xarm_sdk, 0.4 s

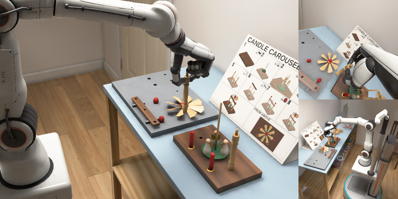R 613 -15 1013, 1 0 -100, 96 26 1, 4, tips 24 48 154, 26 82 157, 9 64 89, -14 60 80, -31 59 72. Base. Camera 129 -967 1609, 29 80 -53, 94 -34 0
arm.set_servo_cartesian([613.3, -15.2, 1013.2, 179.2, 0.1, 105.2])
arm.set_gripper_position(27)
arm.move_thumb(24.4, 47.5, 154.3)
arm.move_index(25.5, 82.3, 156.6)
arm.move_middle(8.9, 63.8, 89.3)
arm.move_ring(-14.5, 60.1, 79.6)
arm.move_little(-31.1, 59.1, 72.0)
base.move(0.0, 0.0, 0.0)

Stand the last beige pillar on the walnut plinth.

arm.set_servo_cartesian([632.6, -94.7, 1004.8, 179.4, 0.5, 105.0])
arm.set_gripper_position(0)
arm.move_thumb(25.6, 56.8, 149.8)
arm.move_index(27.7, 73.3, 151.7)
arm.move_middle(8.9, 63.9, 89.3)
arm.move_ring(-14.8, 60.5, 79.5)
arm.move_little(-30.5, 59.1, 71.8)
base.move(-0.1, -0.1, 0.0)
